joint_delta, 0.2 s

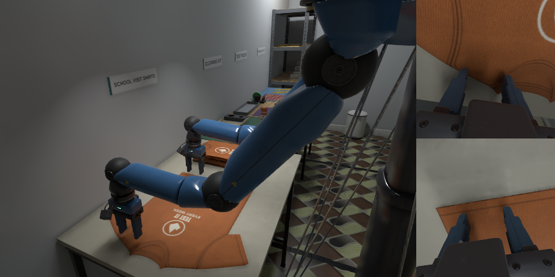R joints -3 29 68 0 -97 93, 609 -187 45, 0 0 -100, -100 -1 0, 53. L joints 3 29 67 0 -97 -93, 609 247 44, 0 0 -100, -100 -1 0, 53. Torso joints 723. Base. Camera 79 704 619, 42 -83 -37, -90 -44 -3

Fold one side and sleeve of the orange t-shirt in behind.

R500498508500493500500 L501498510500492499500 T495 B500500500
